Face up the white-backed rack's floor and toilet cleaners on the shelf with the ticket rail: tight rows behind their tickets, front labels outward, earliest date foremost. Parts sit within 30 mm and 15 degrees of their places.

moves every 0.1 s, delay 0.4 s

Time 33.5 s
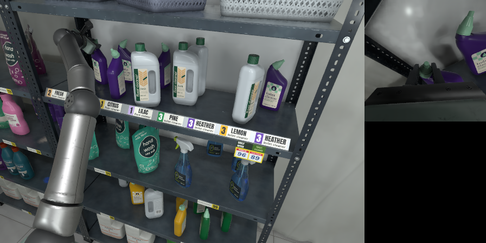C534 R401577528517529594577556469029e431591397

R500497499
hold
hold
hold
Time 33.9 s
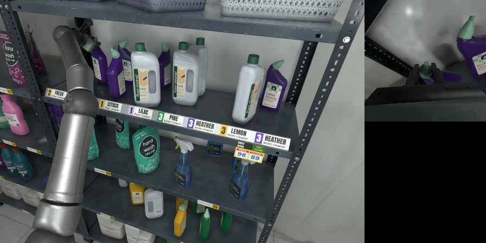C534 R401575528516530594577556469029e429591397

hold
hold
R499499499
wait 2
R500498499
hold
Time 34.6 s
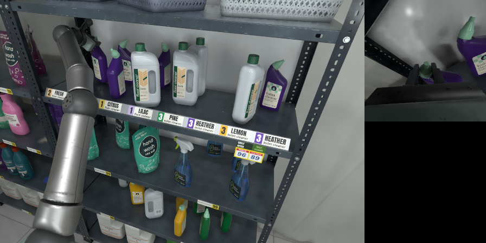C534 R401575528516529594577556469029e429591397

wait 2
R501497492
R501494482500501499500
R502490470500502500500
R502488462500502500500
R503486455500503500500
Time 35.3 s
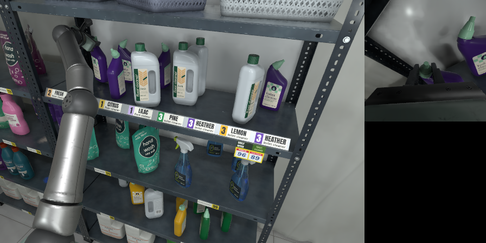C534 R401574528516529594577556469029e429591397

R504485450500504500500
R504485449500504500500e510473455
R506486449500504500500
R510488450499504500500
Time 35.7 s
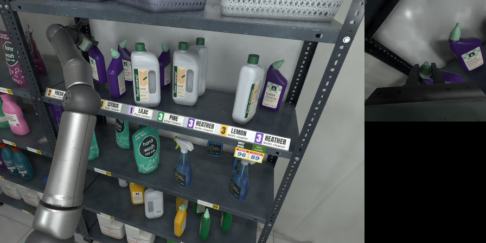C534 R402571516519529594577556468029e436582387

R514489451499505500500
R517492459500505500500
R519495467500504500500e501491464
R523496470500504500500e522500478
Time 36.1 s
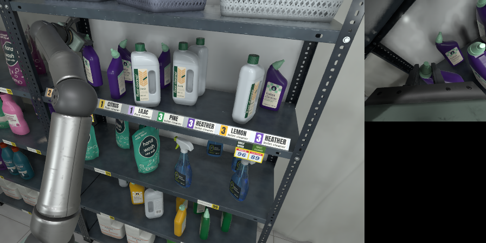C534 R405565494524529593574556463029e440569366

R531495469500505500500e532505481
R537495468500506500500
R541495467501506500500
R545496468501506500500
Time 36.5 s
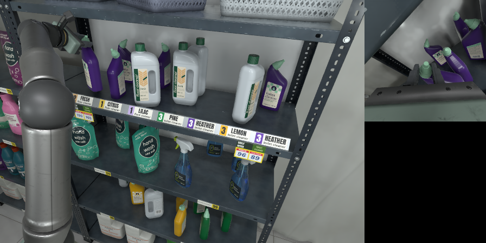C534 R412562475530530591572555458029e439562345

R546498468500507500500
R546499470500508500500
R547499471500508500500e526512477
R548499475500507500500e522512478
